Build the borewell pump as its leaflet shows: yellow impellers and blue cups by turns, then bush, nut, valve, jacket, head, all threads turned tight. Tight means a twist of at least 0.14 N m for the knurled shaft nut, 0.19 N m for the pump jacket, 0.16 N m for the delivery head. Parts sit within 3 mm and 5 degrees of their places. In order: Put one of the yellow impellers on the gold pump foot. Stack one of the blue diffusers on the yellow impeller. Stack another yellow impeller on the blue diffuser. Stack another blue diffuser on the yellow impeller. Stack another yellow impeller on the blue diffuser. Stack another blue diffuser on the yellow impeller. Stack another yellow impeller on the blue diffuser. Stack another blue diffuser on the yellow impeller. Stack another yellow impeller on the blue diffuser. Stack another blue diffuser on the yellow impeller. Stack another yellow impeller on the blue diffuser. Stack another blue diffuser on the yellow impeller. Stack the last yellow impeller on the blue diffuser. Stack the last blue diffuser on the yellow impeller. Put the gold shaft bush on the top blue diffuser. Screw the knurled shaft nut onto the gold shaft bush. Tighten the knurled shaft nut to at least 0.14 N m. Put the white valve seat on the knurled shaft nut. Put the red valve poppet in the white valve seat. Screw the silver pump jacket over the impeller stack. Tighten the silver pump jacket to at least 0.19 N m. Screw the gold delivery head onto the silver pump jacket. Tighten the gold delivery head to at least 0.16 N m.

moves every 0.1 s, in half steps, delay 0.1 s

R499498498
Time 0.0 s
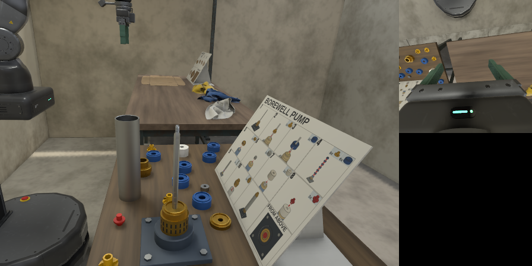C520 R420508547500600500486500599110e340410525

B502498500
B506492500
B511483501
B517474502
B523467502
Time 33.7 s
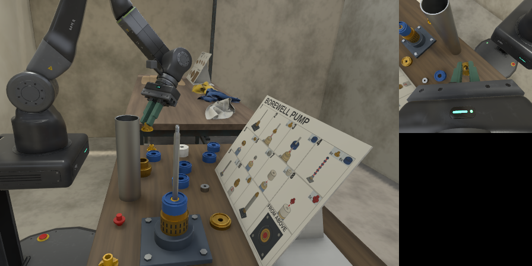C520 R466560433466577446415499552014e427446460

R555428433497492499500
R553432430498492501500
R551434426500490500500
R547440420499490498500
R541444414497492499500
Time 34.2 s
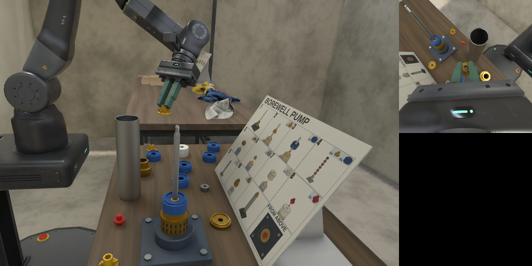C520 R481541414471577443411499545014e424444450

R534450406498492501500
R529458402500492500500
R524464398499492498500
R518470395497492499500
R512478394499492498500
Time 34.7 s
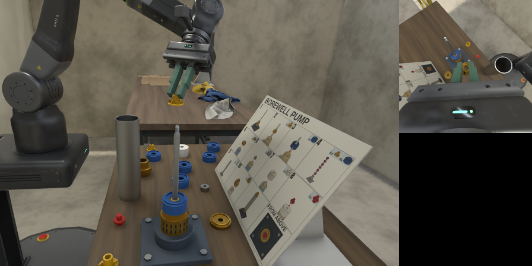C520 R490530388475577441408499539014e425444441

R509484393499494498500
R508492401499494498500
R504502415500494500500
R501518445
R499530475
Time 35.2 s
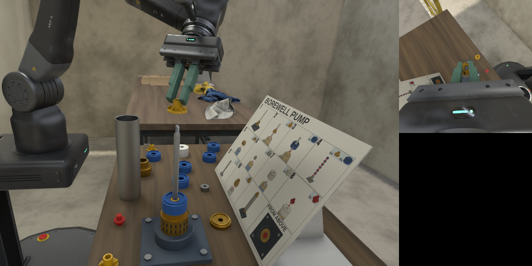C520 R492528362478577440406499534014e428446431

R499522494
hold
hold
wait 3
R496498505
hold
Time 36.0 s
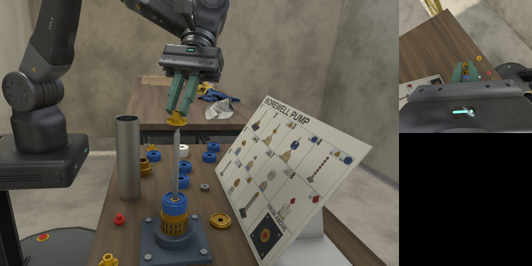C520 R492532360478577440406500534014e430447429

R498498504
hold
hold
R497506499
R497514499
R498518501
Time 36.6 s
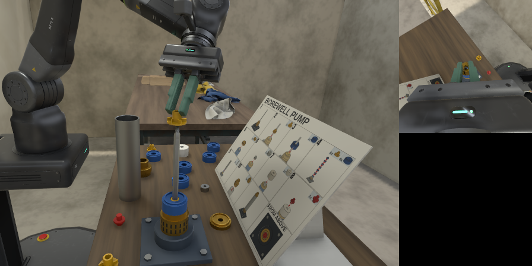C520 R492532360478577440406500534014e430447429

R498518501
R498520501
R498524501
R497538502
R497556502
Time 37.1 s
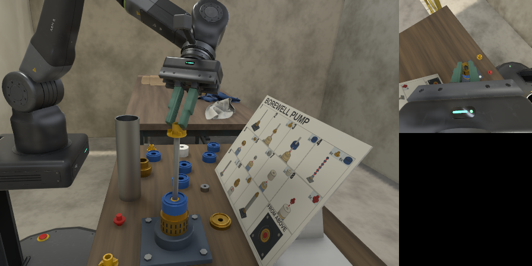C520 R492538360478577440406500534014e432449428

R497570502
R497576502500500500500
R496578500
R497578502
R497572502
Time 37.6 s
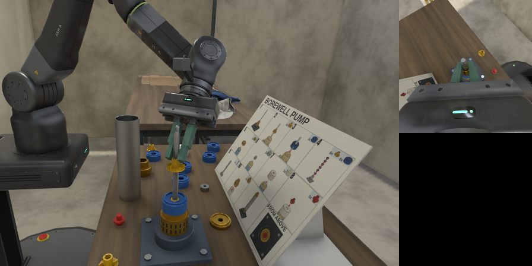C520 R492557360478577439406500534014e441454425

R497562502
R497542502
R497524502
R497514502
R497510502
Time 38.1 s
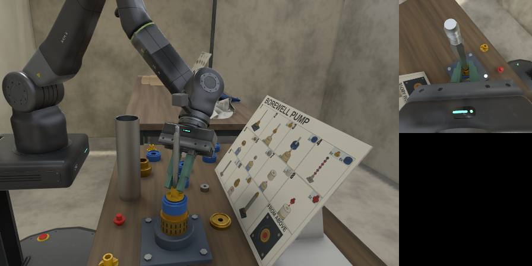C520 R492571360479577439406500534014e448461423

hold
hold
R496502500500500500521
hold
hold
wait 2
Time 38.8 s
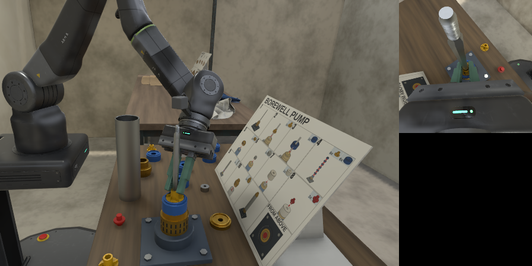C520 R492573360479577439406500533020e449461423

R498498501
R502486511
R506470522
R511458540500500500533
R511456559
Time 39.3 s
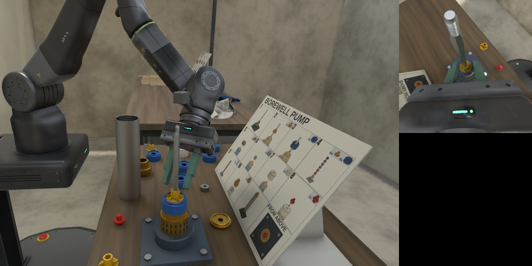C520 R493569363479577439406500533046e448460424

R508472575
R500502587500502500500
R497524594
R495534595500502500500
R492536594
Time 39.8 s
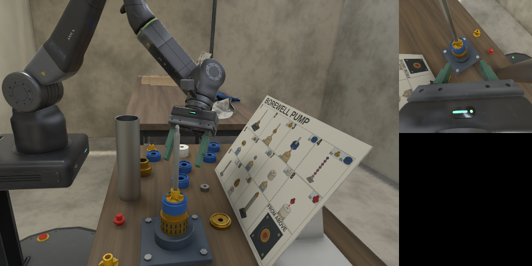C520 R494568385478576439406500534068e446457436

R491538592500502500500
R490540591
R492542590502502499500
R495542583502502499500
R495544571
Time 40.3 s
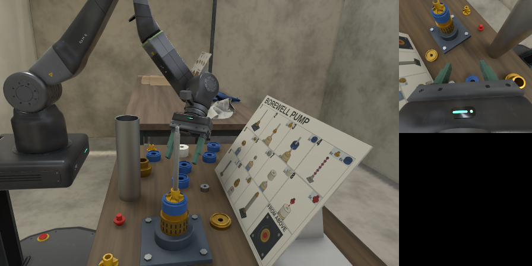C520 R493579410477576440407500536068e451461450

R495544550500502500500
R496542524
R499532506
hold
R497502499
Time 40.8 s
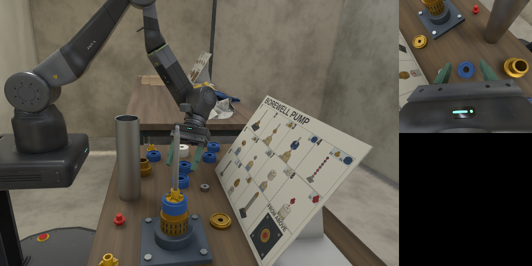C520 R492590419476576440407500537068e457468458

hold
hold
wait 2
R501498497
hold
hold
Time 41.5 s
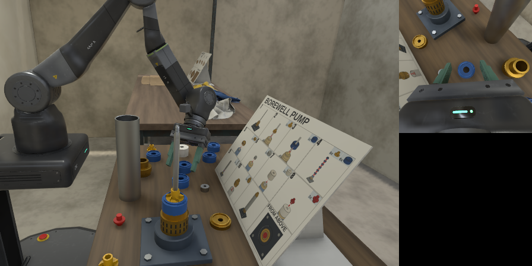C520 R492590419477576440407500537068e457468458

hold
R500520500
R500540500
R500546500
R500542500
R500530500
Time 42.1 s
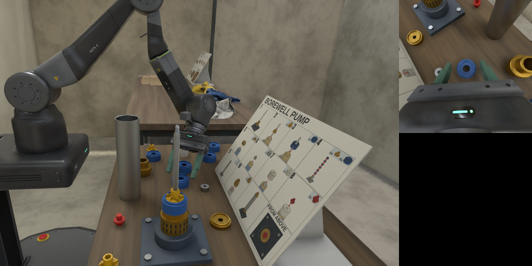C520 R492596419476576440407500537068e461473458

R500516500
hold
R497500499
hold
hold
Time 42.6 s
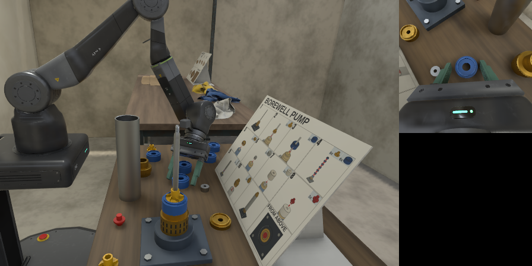C520 R493601418477576440407500537068e464476458

R498498501501500502460
R498498501501500502460
R500500500500500500460
hold
R497498499500500500460
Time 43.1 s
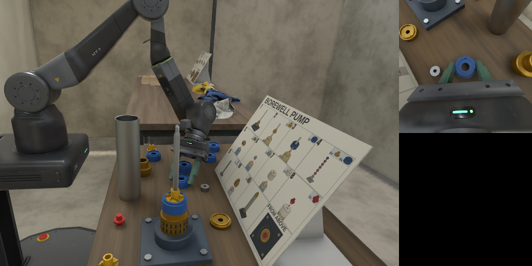C520 R493601419476576440407500537051e464476458

R497498499502500499490
R497494499502500499490
R498474501500502500490
R500450500499504498500
R499426498499510498500
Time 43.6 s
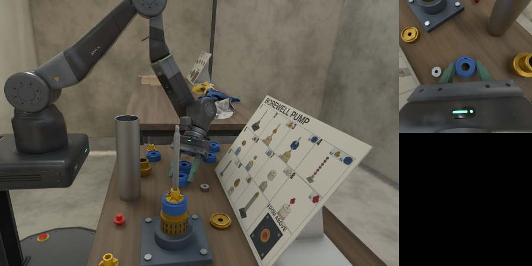C520 R493597419476577441407500538051e462474458

R494408494498516501500
R496400486499520503500
R495398477500522500500
R496400467500522500500
R495402458498524501500
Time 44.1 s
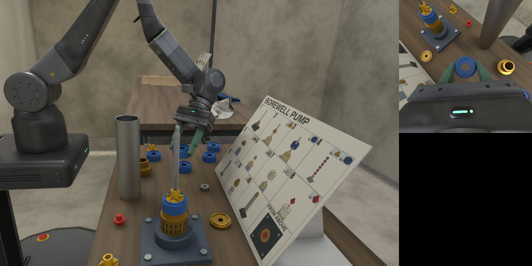C520 R492572415467577445415500552051e451461453

R497406453498526501500
R496408448498526501500
R496412444500526500500
R496414439500526500500
R495420435498526501500
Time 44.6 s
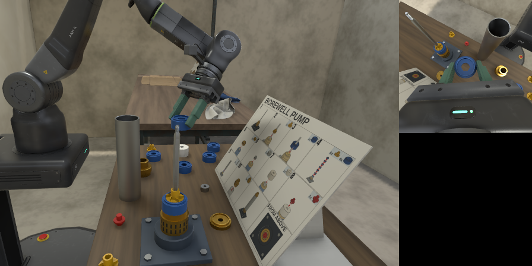C520 R491547401455577455430500571051e442454443

R497426429498526501500
R497434422498524501500
R497444415498522501500
R498460409498522501500
R498476405500522500500
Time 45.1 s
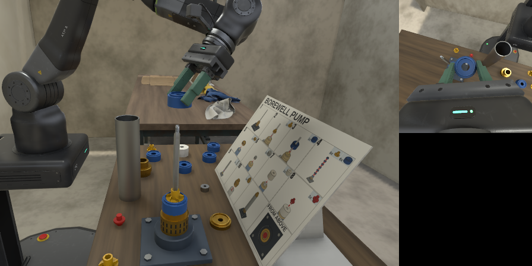C520 R491530380445576467448500585051e442454432

R498492412500518500500
R497508427500514500500
R499524456497508499500
R498532482497504499500
R497520499
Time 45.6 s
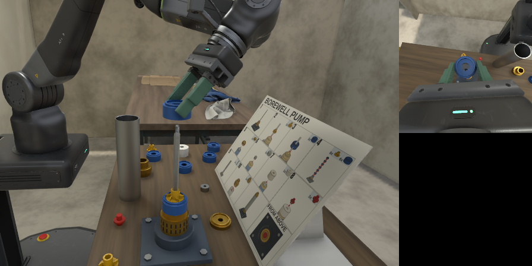C520 R491532361441576474460500592051e448462419

hold
hold
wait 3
R498498504
hold
hold
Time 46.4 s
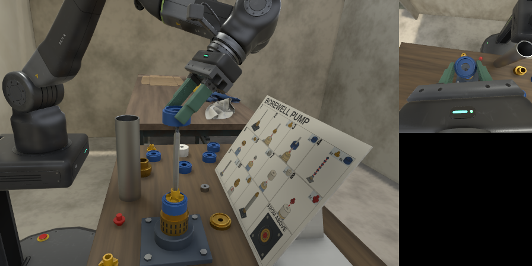C520 R491533361441576474460500592051e449462418

hold
R497512502
R497528502
R498546501
R498562501
R498576501
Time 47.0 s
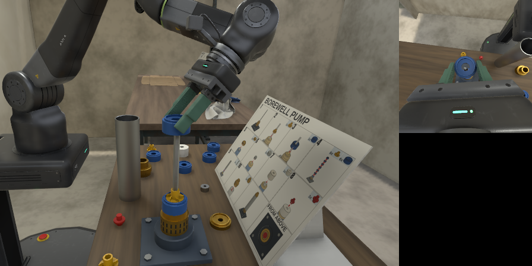C520 R491539361441576474460500592051e450464418

R498584501
R497588502
R497586502
R498578501
R498568501
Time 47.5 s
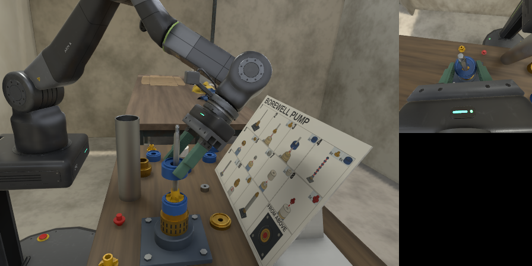C520 R491562361440576474460500592051e457471416

R498544501
R498524501
R498512501
R497508502
R497504502
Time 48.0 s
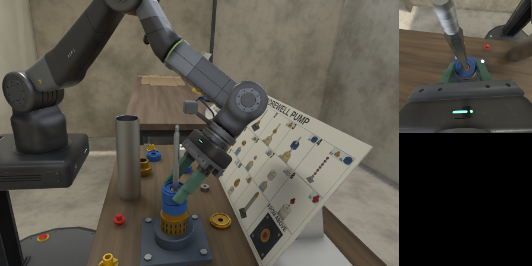C520 R491574361441576474460500592051e461476414

R497502502
hold
hold
R497502502500500500514
hold
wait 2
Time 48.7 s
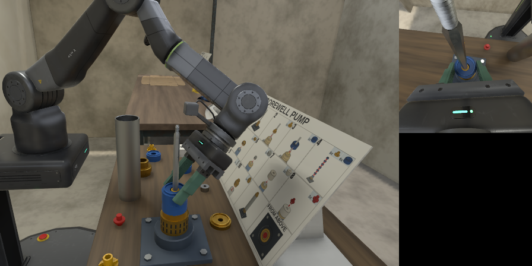C520 R491574361440576474460500592051e461477414

hold
hold
R508484505
R523464511
R540446520501502497500
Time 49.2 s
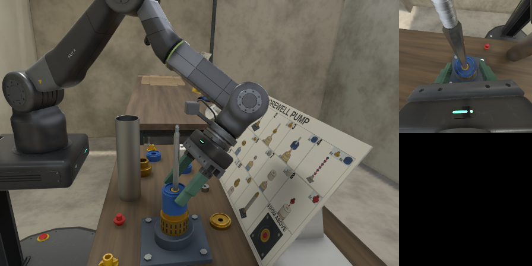C520 R492573362440576474460500592065e461477415

R550432523502506496500
R547436523503514493471
R534454517503524489500
R519474505503532486500
R511484491504534483500
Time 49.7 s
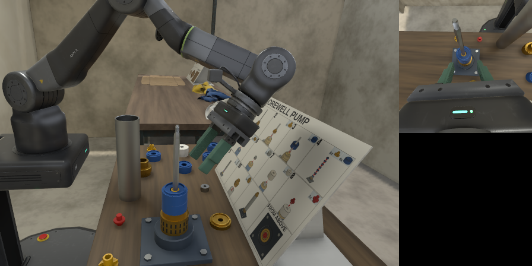C520 R504559367443581484473500596044e462477417

R505494481504534483500
R498500478502536485500
R495506477501536486500
R494508478499536487500
R491510477498536489500
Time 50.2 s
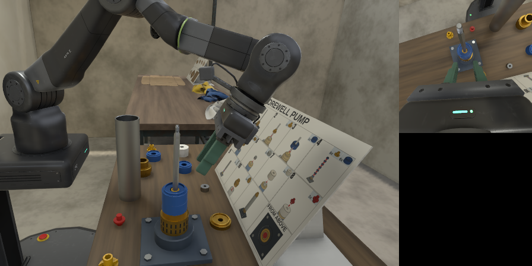C520 R505559361453588503506500600036e460477409

R491508477498536489500
R492510479499536491500
R490508480498536492500
R488510481497536495500
R486508481498538497500
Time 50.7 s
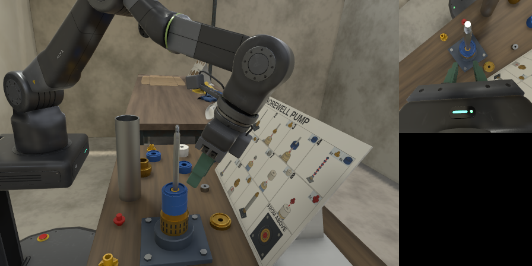C520 R503562355463592516539500592036e456477402

R486510481500538500500
R484510482501538502500
R483510484502536503500
R483508484504536502500
R482510485505538504500
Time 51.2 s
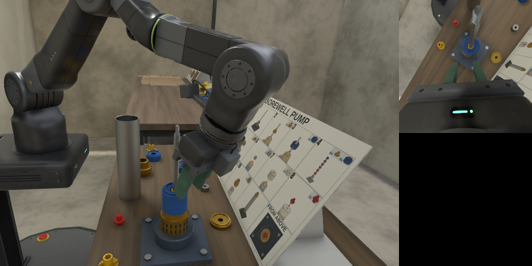C520 R499565350470591528569500573036e454479395

R480510486506536506500
R479510489509536506500
R478510490510536505500
R476508491513536506500
R477508493513534506500
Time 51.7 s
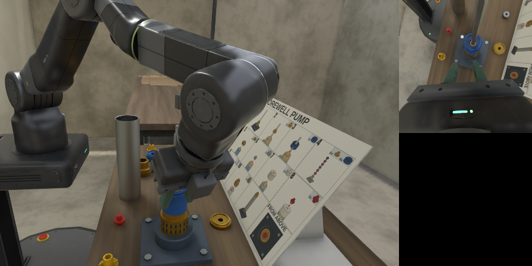C520 R494568346478587544589500545036e451482387

R475510494515534505500
R472510496515534505500
R467512497514532503500
R461514498513530502500
R442522501510522501500
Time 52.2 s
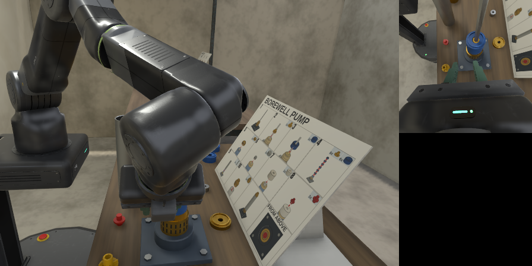C520 R487571345491579561599500515036e445484379

R417534502506510501500
R407540505
R413542507
R436546507
R467546504
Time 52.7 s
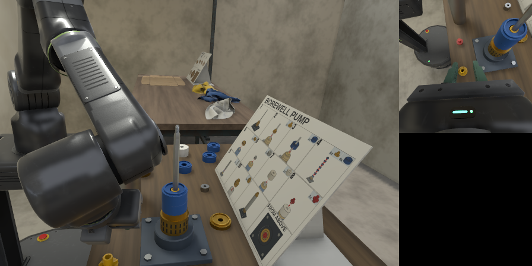C520 R466582345495576564600500507036e436480374

R489536505
R497516502
R498502501
hold
hold
R500522500
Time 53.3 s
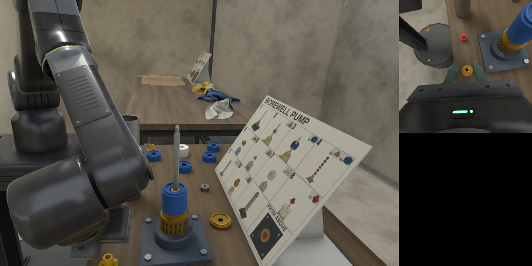C520 R463588346495577564600500508036e435482372

R500544500
R500548500
R499536503499500498500
R499524503
R498514501
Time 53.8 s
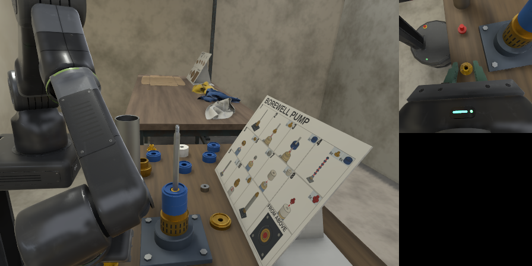C520 R463598346495577564600500508036e438487369

hold
hold
hold
R499500503500500500464
hold
R498498501
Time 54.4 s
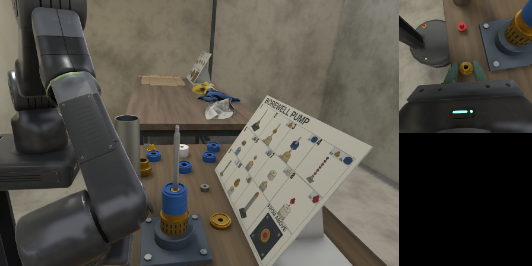C520 R463599345495577564600500508036e438489368

hold
hold
hold
hold
hold
R499486503
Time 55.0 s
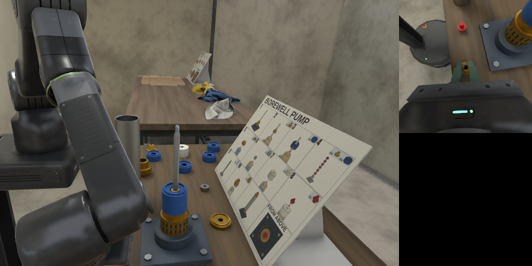C520 R463599345495577564600500508014e438489368

R499466503500502500500
R501440502500504500500
R501420502500508500500
R505408504500510500500
R509402506502512499500
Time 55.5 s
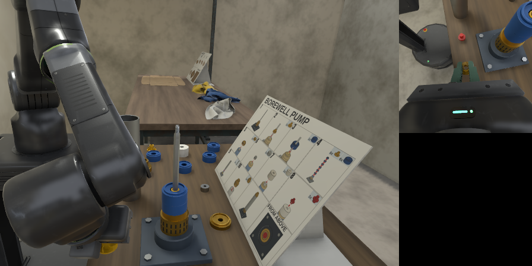C520 R464585346498577564600500504014e435481372

R512402509502514499500
R517402513500516500500
R521402515500516500500
R527402517500516500500
R530404519500516500500
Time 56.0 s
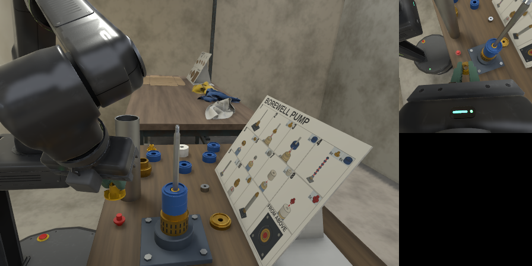C520 R469559348507577563599500490014e428467381

R532406522502516499500
R536408525502516499500
R539412525500514500500
R548418532500514500500
R556430538500514500500
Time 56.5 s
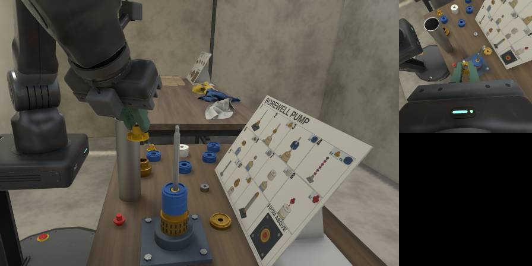C520 R479534354516577562597500476014e423457392

R560456541500512500500
R560486541502510499500
R545512531502508499500
R521528515
R505526504499502498500
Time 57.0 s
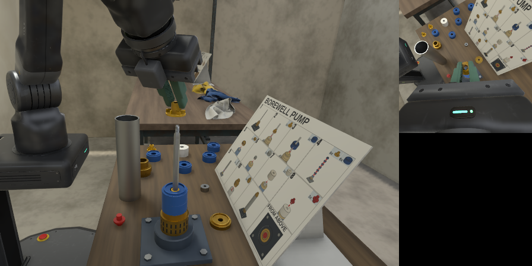C520 R493529364521577561594500467014e425454398

R498514501
hold
hold
hold
R498504501
R497512499
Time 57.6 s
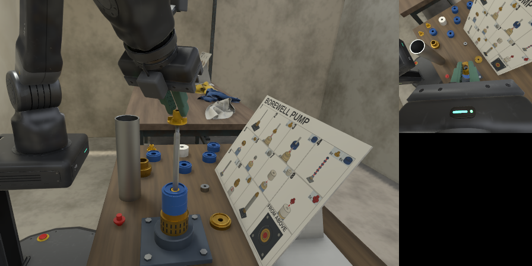C520 R493532364522577560594500466014e426455398

R498518501
R497520502
R497522502
R498526501
R498544501
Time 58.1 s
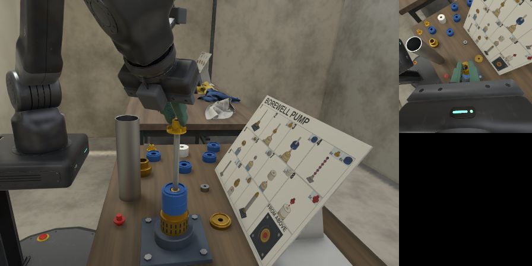C520 R493537364522577560594500466014e427456397

R497564502
R497578502
R498584504
R498582504
R497572502
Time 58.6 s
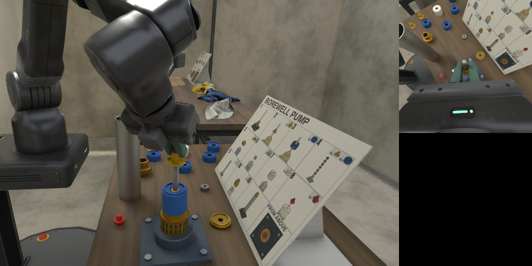C520 R493554363522577560594499466014e432461393

R497550502
R497528502
R497514502
R497508502
hold
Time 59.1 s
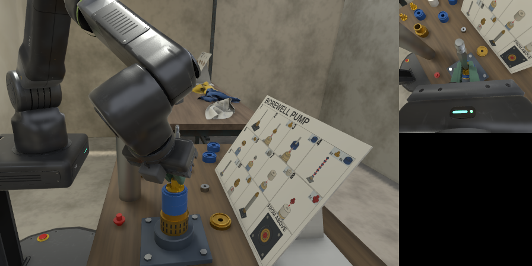C520 R493567363522577560594499466014e435466389

hold
R497500502500500500521
hold
hold
hold
hold
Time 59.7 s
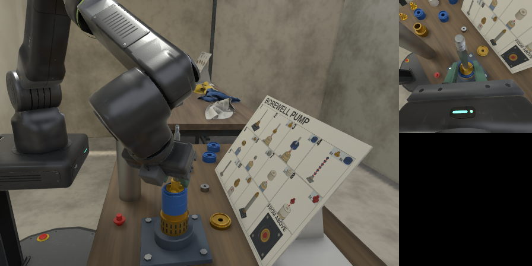C520 R493567363522577560594500466035e436466389

hold
R496488493
R490470480
R486446469500500500533
R486426466500496500500
R491410477500494500500
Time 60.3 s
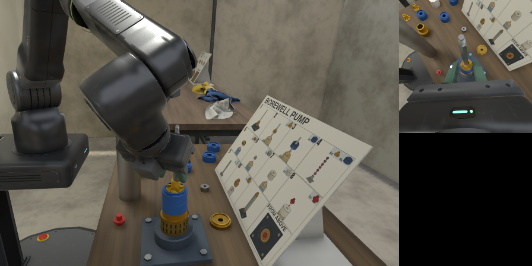C520 R492561359522577560594500466035e433465389

R495400496500492500500
R504396514500488500500
R511400526500488500500
R520414544500488500500
R530434564500486500500
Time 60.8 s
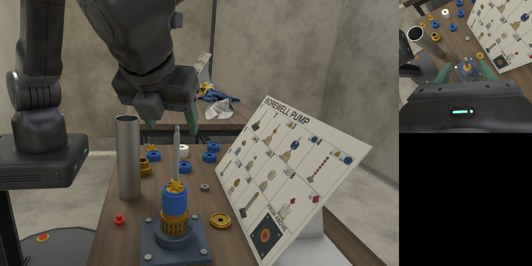C520 R492535359517577562597500474068e429459394

R538466577500486500500
R541502585500486500500
R538530589500486500500
R533546588502484499500
R525554583502484499500
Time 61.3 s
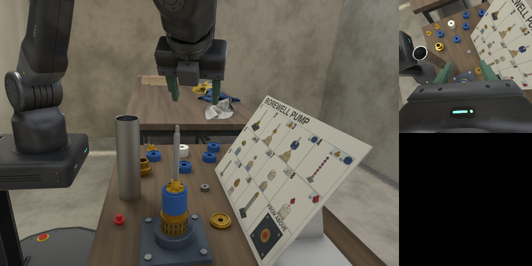C520 R502530379508577563599500487068e433456405

R519560580500486500500
R513562582500486500500
R505564581500486500500
R498564581500486500500
R491564581500486500500
